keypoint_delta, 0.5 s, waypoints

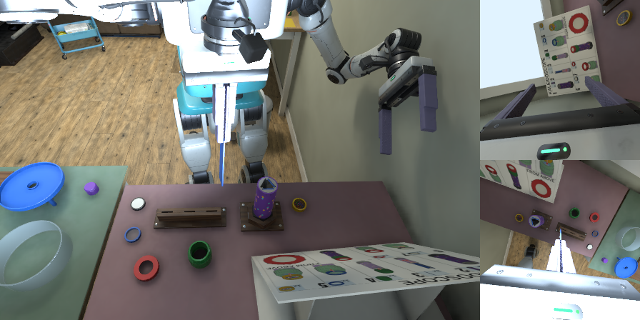R -23 331 346, -4 100 -8, -96 -6 -27, 2. L 370 367 382, -17 39 -91, 1 92 39, 128. Base. Camera 1386, 2 76 65, 100 -3 0

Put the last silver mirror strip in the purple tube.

R589494517491497477501500501 L500500500500500500500500500
